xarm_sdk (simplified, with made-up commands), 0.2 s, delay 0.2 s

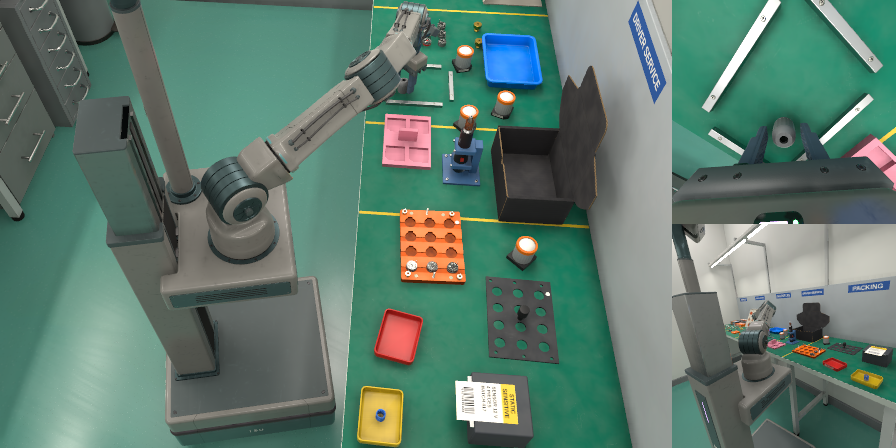R 541 478 25, 0 0 -100, 53 -85 0, 46. Base. Camera 151 -828 1229, 9 57 -82, 99 -14 0
arm.set_servo_cartesian([540.5, 477.5, 25.2, -179.7, 0.0, 32.2])
arm.set_gripper_position(357)
base.move(0.0, 0.0, 0.0)

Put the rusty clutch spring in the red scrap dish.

arm.set_servo_cartesian([545.6, 456.5, 92.3, -181.0, -1.6, 29.5])
